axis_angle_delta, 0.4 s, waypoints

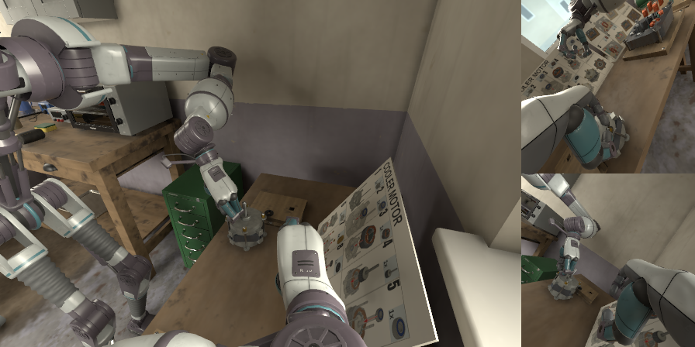R 771 -64 170, -9 56 -82, -14 81 57, 19, tips 24 31 133, 25 86 135, 8 54 93. L 551 123 78, 9 13 -99, -81 58 0, 3, tips 24 -41 134, 27 -75 135, 9 -54 92. Base. Camera 811 -359 535, -27 82 -51, 96 28 -4

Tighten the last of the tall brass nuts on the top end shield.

right position: -0.1 -0.1 0.0; thumb: 0.0 -0.1 0.0; index: 0.0 0.0 0.0; middle: 0.0 0.1 0.0
left position: 0.0 0.0 -0.2; rotation: 0.26 -0.15 -0.95 0.6; gripper: 0.1; thumb: 0.0 -0.5 -0.1; index: 0.1 0.5 0.0; middle: 0.0 -0.1 -0.1
base: 0.1 0.0 0.0
